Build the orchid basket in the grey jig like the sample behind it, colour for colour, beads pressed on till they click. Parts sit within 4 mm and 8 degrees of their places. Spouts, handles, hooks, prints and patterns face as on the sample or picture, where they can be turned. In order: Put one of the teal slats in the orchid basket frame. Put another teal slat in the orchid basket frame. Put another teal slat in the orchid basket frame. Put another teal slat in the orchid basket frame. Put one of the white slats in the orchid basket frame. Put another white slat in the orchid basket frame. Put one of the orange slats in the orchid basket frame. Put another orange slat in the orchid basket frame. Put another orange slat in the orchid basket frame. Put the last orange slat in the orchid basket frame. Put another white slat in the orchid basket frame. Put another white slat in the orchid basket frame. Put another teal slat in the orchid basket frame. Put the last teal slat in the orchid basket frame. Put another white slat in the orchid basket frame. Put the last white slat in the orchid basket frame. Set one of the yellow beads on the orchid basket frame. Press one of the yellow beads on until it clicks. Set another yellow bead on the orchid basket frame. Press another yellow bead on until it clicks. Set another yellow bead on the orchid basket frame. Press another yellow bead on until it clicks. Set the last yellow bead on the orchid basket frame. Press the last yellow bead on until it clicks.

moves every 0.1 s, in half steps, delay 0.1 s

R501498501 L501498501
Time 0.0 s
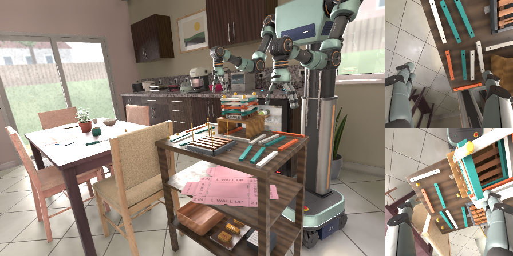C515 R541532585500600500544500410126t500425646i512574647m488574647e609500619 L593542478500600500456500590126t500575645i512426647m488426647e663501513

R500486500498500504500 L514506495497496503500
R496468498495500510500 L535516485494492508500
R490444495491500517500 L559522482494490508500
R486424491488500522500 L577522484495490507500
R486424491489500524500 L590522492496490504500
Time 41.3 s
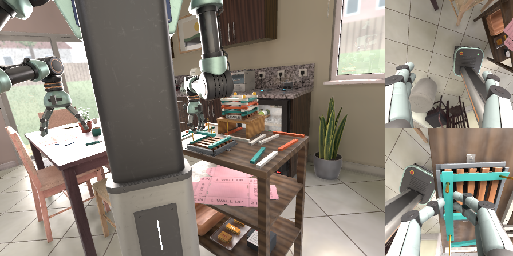C515 R500574504501600498569500572013t500484645i512515646m488514646e519512428 L372542446500600500597500524126t500575645i512426647m488426647e360493368

R501542499t500508497i500493498m500494498
R501524499t500503499i500498499m500498499
R501510499t500499500i500501500m500501500
R501502499t500498500i500502500m500502500
Rt500497500i500503500m500503500
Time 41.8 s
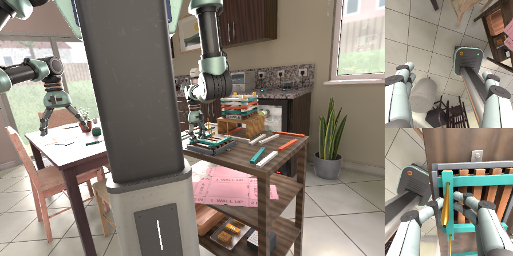C515 R500582504501600499569500572016t500483645i512516646m488516646e519513428 L372542446500600500597500524126t500575645i512426647m488426647e360493368

Rt500496500i500504500m500504500
Rt500497500m500504500
Rt500498500i500503500m500503500
R501494499t500499500m500502500
R501474499t500499500
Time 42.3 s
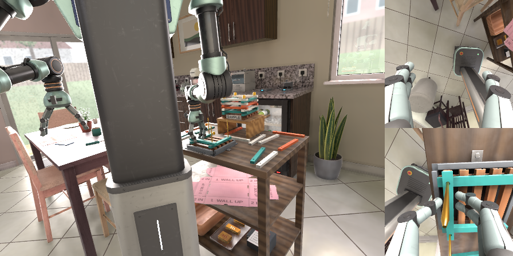C515 R500582504501600499569500572025t500479645i512520646m488520646e519513428 L372542446500600500597500524126t500575645i512426647m488426647e360493368

R504454496m500501500
R519442480i500501500
R537444461t500502500i500498500m500498500
R558464439500500497500t500503499
R569484430t500502500
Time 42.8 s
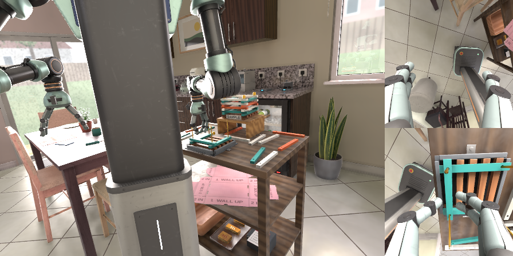C515 R506570498502600499569499572025t500479645i512520646m488520646e525512424 L372542446500600500597500524126t500575645i512426647m488426647e360493368

R557496443500510500500t500503499i500498499m500497499
R540502461500522500500t500500501i500499500m500499500
R537506464500532500500t500502500i500498500m500497500
R543508458500540500500t500506498i500495499m500495499
R553508452501548499500t500499500i500501500m500501500
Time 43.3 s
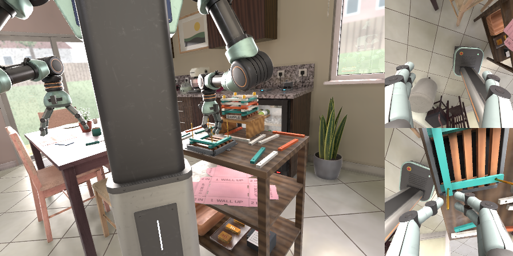C515 R519570485502600499581499558019t500482645i512518646m488517646e545504412 L372542446500600500597500524126t500575645i512426647m488426647e360493368

R559508449503550500500i500502501
R560510451503552500500
R563512453501552501500
R566512459501552501500
R567510466501550501500
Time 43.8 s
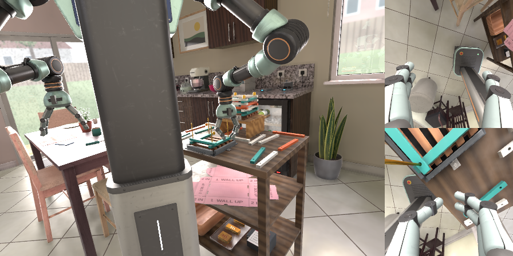C515 R536573472502600500599498515021t500480645i512519647m488518646e568486408 L372542446500600500597500524126t500575645i512426647m488426647e359493368

R569512475501552501500
R572512481500552500500
R573514488500550500500
R570516493501548501500
R561516496501542501500
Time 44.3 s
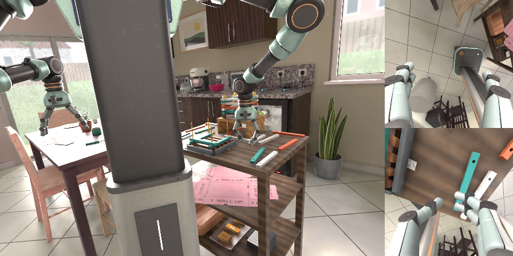C515 R555577466501600500594499467021t500480645i512519647m488519646e586465417 L372542446500600500597500524126t500575645i512426647m488426647e359493368

R548518497500536500500
R533520497500524500500
R520520498500514500500
R509512498500506500500
hold
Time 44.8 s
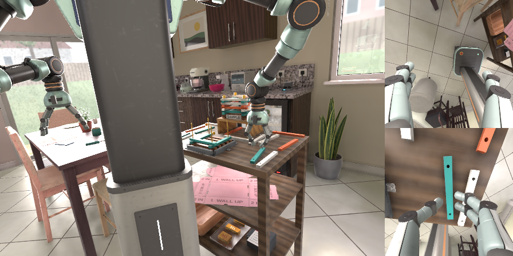C515 R565582466500600500583500445021t500480645i512519647m488519646e587463420 L372542446500600500597500524126t500575645i512426647m488426647e359493368

hold
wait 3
R497498500
hold
hold
hold
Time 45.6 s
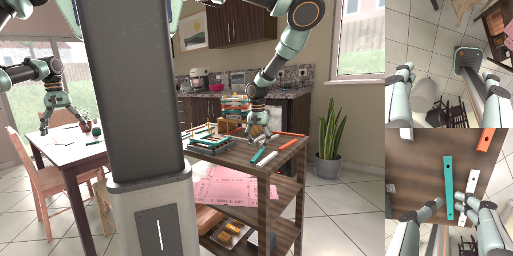C515 R565582466500600500584500445021t500480645i512519647m488519646e587464419 L372542446500600500597500524126t500575645i512426647m488426647e360493368

R501518499500502500500
R502534496
R499538496
R499530499
R499522499
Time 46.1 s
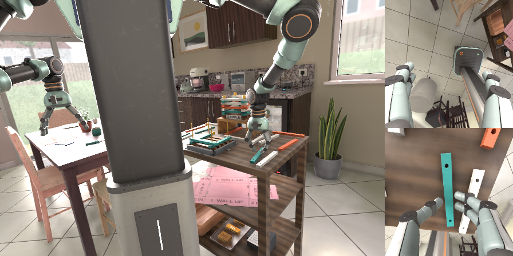C515 R565589465500600500583500444021t500480645i512519647m488519646e582471414 L372542446500600500597500524126t500575645i512426647m488426647e360493368

R499518499t500503501i500495500m500497501
R500510500t500504501m500496501
R500504500t500504500i500494500m500495500
R500502500t500503500i500497500m500494500
Rt500503499i500498499m500497499
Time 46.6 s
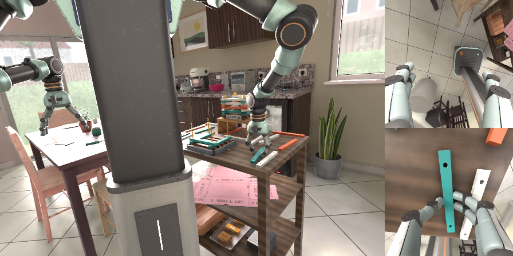C515 R565593465500600500583500444016t500483646i512515647m488516647e578476412 L372542446500600500597500524126t500575645i512426647m488426647e360493368

Rt500508497i500495498m500495498
Rt500513495i500491496m500492496
R500496500t500513494i500490496m500491496
R500480500t500513495
R500462500500496500500
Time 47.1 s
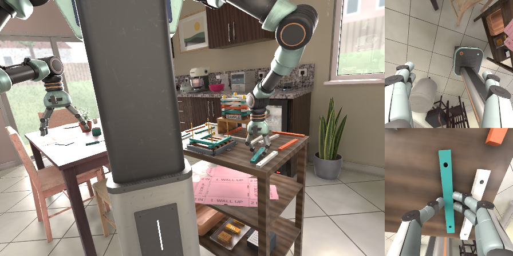C515 R565592465500600500583500444013t500484645i512514647m488515647e578477412 L372542446500600500597500524126t500575645i512426647m488426647e360493368

R494450503500488500500
R487446506500478500500
R474438516500468500500
R459430526500460500500
R442428534500454500500
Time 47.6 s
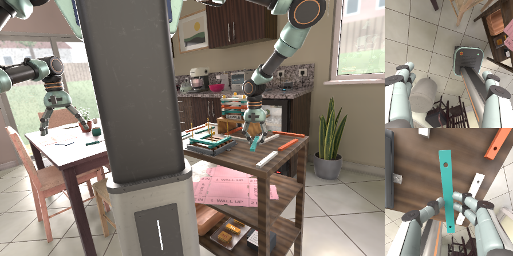C515 R561577468500600500592500462013t500484645i512514647m488515647e588462421 L372542446500600500597500524126t500575645i512426647m488426647e360493368

R432432541500450500500
R428436549500448500500
R429442556500448500500
R433452566500450500500
R440462576500450500500
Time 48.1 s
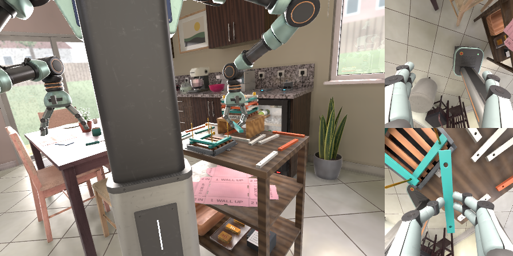C515 R543561482501600500600499509013t500484645i512514647m488515647e590458432 L372542446500600500597500524126t500575645i512426647m488426647e360493368

R450474588500448500500
R460484596500448500500
R468494602500448500500
R475500598500450500500
R480502583500458500500
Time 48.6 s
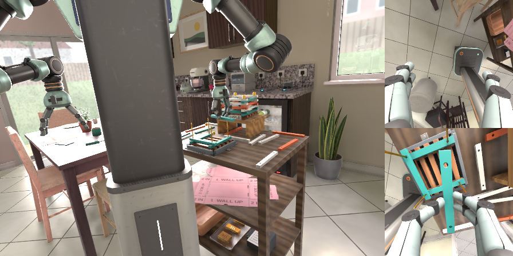C515 R532556507500600500585500553013t500484645i512514647m488515647e568492433 L372542446500600500597500524126t500575645i512426647m488426647e360493368

R486500564501468499500
R491500546501480499500
R494502532501488499500
R496500517
hold
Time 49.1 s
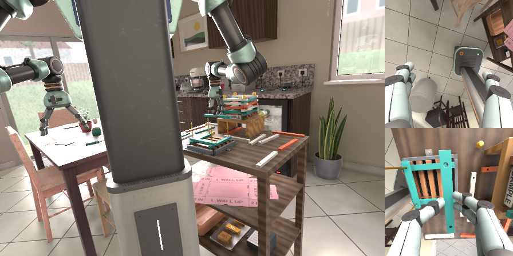C515 R528557522500600500571500571013t500484645i512514647m488515647e552502445 L372542446500600500597500524126t500575645i512426647m488426647e360493368

R501498499
hold
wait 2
R502498496
hold
R503498497
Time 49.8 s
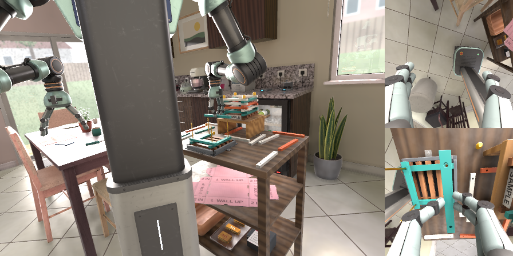C515 R528557522501600500571500571013t500484645i512514647m488515647e552502446 L372542446500600500597500524126t500575645i512426647m488426647e360493368

hold
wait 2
R499500496
R497502497
R497504497
R499504499500502500500
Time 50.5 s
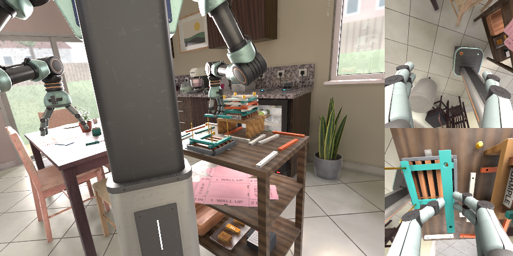C515 R528557521500600500571500571013t500484645i512514647m488515647e552502446 L372542446500600500597500524126t500575645i512426647m488426647e360493368

R500504497
R501506499
R501508499
R500510497
R499506499
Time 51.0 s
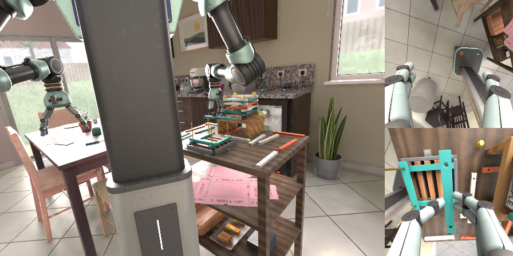C515 R528559522501600500571500570013t500484645i512514647m488515647e551503445 L372542446500600500597500524126t500575645i512426647m488426647e360493368

hold
hold
hold
R500530497
R500564497
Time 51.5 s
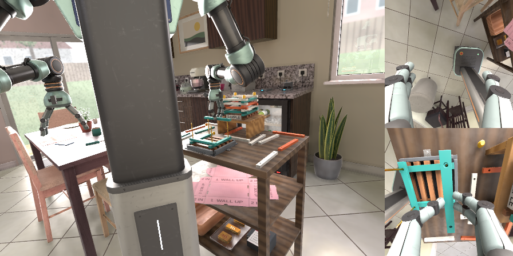C515 R528561522501600500571500570013t500484645i512514647m488515647e550503445 L372542446500600500597500524126t500575645i512426647m488426647e360493368

R502580496
R501578499
R501562499
R501538499t500509497i500492497m500493498
R501522499t500503499i500497499m500498499
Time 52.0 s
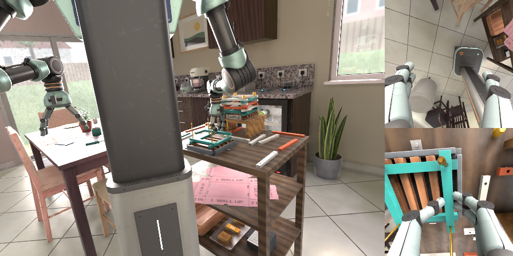C515 R528580522500600499571500570013t500484645i512514647m488515647e542506445 L372542446500600500597500524126t500575645i512426647m488426647e360493368

R500510497t500499500i500501500m500501500
R500502497500500500500t500498500i500502500m500502500
R500500497t500497500i500503500m500503500
Rt500496500i500504500m500504500
Rt500496500i500505500m500505500
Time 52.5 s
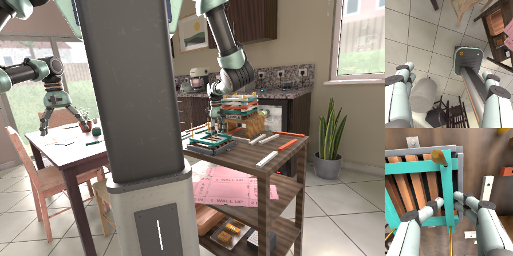C515 R528583522501600500571500570019t500481646i512517647m488517647e541507445 L372542446500600500597500524126t500575645i512426647m488426647e360493368

hold
Rm500502500
R500494497
R500478497
R504460499
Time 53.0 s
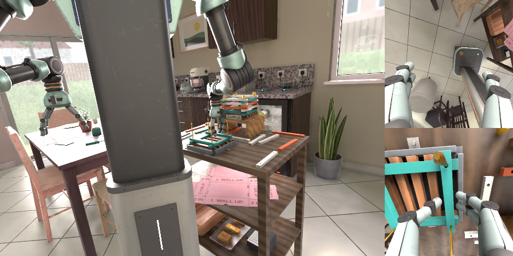C515 R528582521501600500571500570027t500478646i512521647m488521647e541507445 L372542446500600500597500524126t500575645i512426647m488426647e360493368

R517440504
R535432512t500503500i500497500m500497500
R557444518t500504499i500497499m500497499
R578460518t500503500i500497500m500497500
R587474497t500504499i500497499m500497499
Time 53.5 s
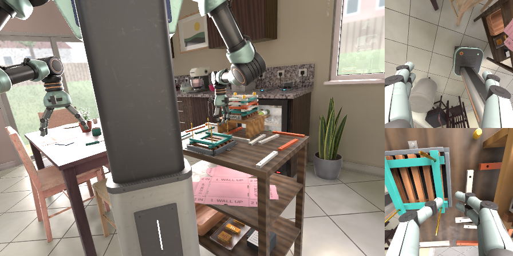C515 R538567525501600500571500570022t500480645i512519646m488519646e552502447 L372542446500600500597500524126t500575645i512426647m488426647e360493368

R583486473501500499500t500500501i500501500m500501500
R570500458506500495500t500499500i500500501m500500501
R555514453510500491500i500500501m500500501
R537542458515500487500
R526566469516502485500
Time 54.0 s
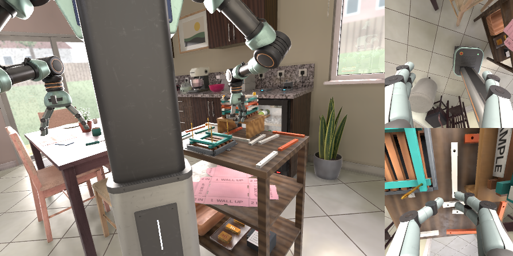C515 R557568517506600505571492570021t500481645i512518647m488518647e571489441 L372542446500600500597500524126t500575645i512426647m488426647e359493368

R515568481512502486500
R503548494510500491500
R499526499506500495500
hold
hold
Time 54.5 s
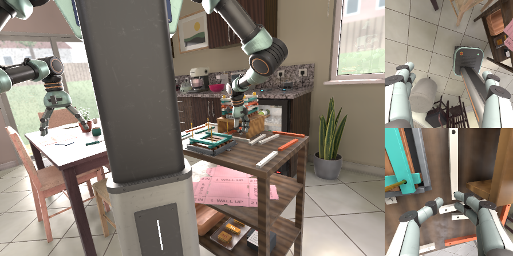C515 R559581514514598514570480568020t500481645i512518647m488518647e565494433 L372542446500600500597500524126t500575645i512426647m488426647e359493368

hold
R504514499
R507530502
R506534503
R504528504
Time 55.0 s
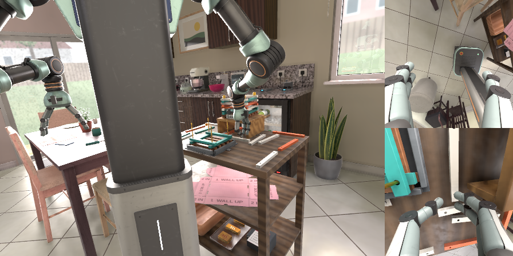C515 R561585514514598514571480568020t500481645i512518647m488518647e563496434 L372542446500600500597500524126t500575645i512426647m488426647e360493368

R503522503
R503516500
R501512499
R499508496
R495504486
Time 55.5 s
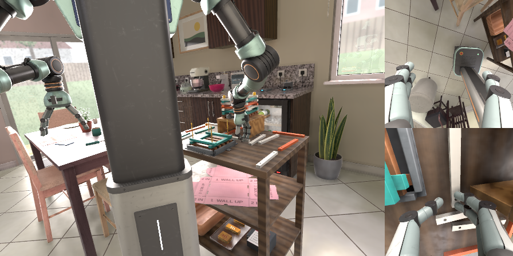C515 R561591515514598514570480568020t500481645i512518647m488518647e559499436 L372542446500600500597500524126t500575645i512426647m488426647e360493368

R490502474
R488502465i500500499m500500499
R488500465
R494490478
R498482491499500501500
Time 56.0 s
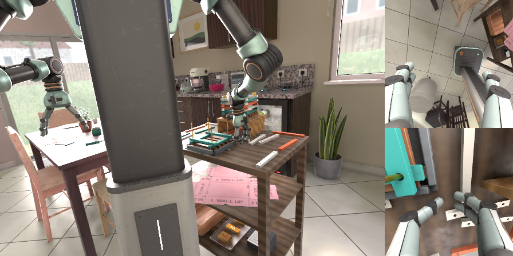C515 R559591509515598514570480568020t500481645i512518646m488518646e560498431 L372542446500600500597500524126t500575645i512426647m488426647e360493368

R504482502496500504500
R507482507491500508500
R512478510488500514500
R515474513485500516500
R514476512487500515500
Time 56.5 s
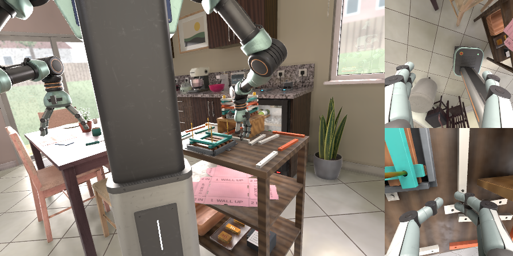C515 R560586510507600507572490569021t500481645i512518646m488518646e564495433 L372542446500600500597500524126t500575645i512426647m488426647e360493368

R509480510490500512500
R506488503
hold
R500498497
R500498497500500500500
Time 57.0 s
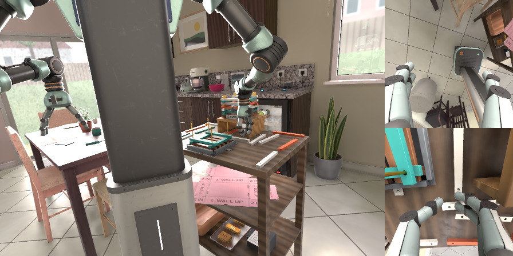C515 R562583512500600500572500569021t500481645i512518646m488518646e567492439 L372542446500600500597500524126t500575645i512426647m488426647e360493368

Rt500497500i500503500m500503500
R503500500504506502500
R507502499510514502500
R510504499513520502500
R513508502514522504500
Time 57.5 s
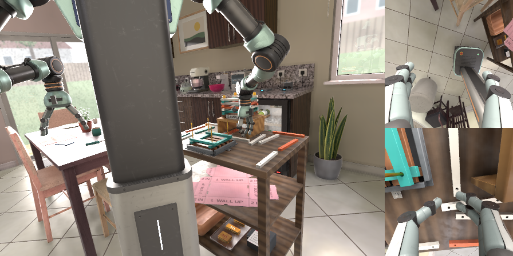C515 R563583512499600505577497564026t500478645i512521646m488521646e568491438 L372542446500600500597500524126t500575645i512426647m488426647e360493368

R515516508510518505500
R515522513506514503500
R509526513504508502500
R502530509503504500500
R498524504
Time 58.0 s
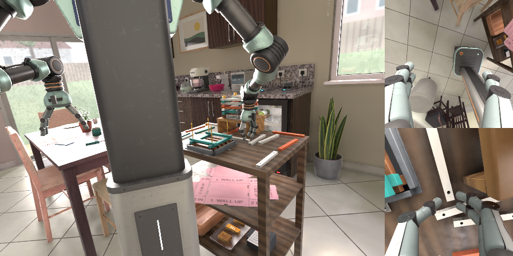C515 R566589515498599512585496553026t500478645i512521646m488521646e567492438 L372542446500600500597500524126t500575645i512426647m488426647e360493368

R499516499
R496508496497500500500
R489502491493500498500
R485498489490500498500
R482498486487500498500
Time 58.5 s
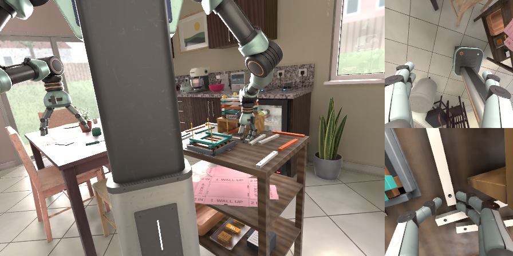C515 R565593514498600508585497553027t500478645i512521646m488521646e563495440 L372542446500600500597500524126t500575645i512426647m488426647e360493368

R482498486487500498500
R482498486490500498500
R489498491
R496498496497500500500
hold
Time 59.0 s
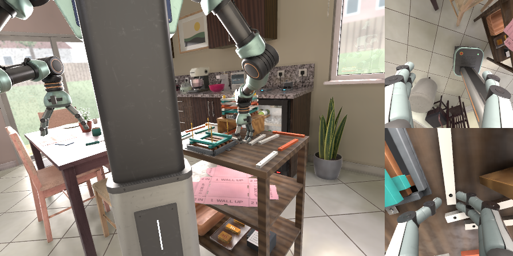C515 R561593511500600500585500553027t500478645i512521646m488521646e560497440 L372542446500600500597500524126t500575645i512426647m488426647e360493368

hold
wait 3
R499500499
hold
hold
R500498500
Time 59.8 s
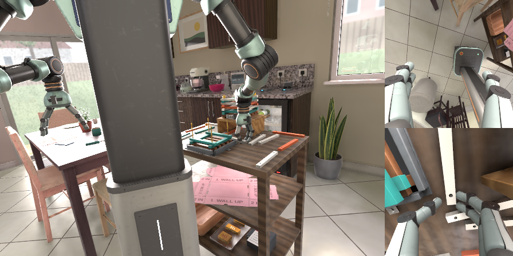C515 R561593511500600500585501553027t500478645i512521646m488521646e560498441 L372542446500600500597500524126t500575645i512426647m488426647e360493368

hold
R500498503500498500500
R498496510500494500500
R495496513500494500500t500502500
R494498511501496499500t500505498i500497499m500497499
R494498508t500502500i500499500m500499500
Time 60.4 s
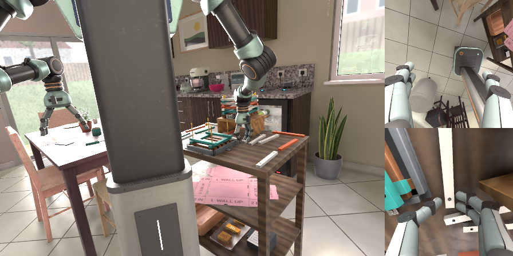C515 R560592514500600500583501556026t500479645i512521646m488521646e559498443 L372542446500600500597500524126t500575645i512426647m488426647e360493368

R497498503500498500500t500505498i500496499m500496499
Rt500499501i500499501m500499501
Rt500502500i500499500m500499500
Rt500499501i500499501m500499501
Rt500502500i500498500m500498500
Rt500500501i500499500m500499500
Rt500503499i500497499m500498499
R501500499t500502500i500497500m500497500
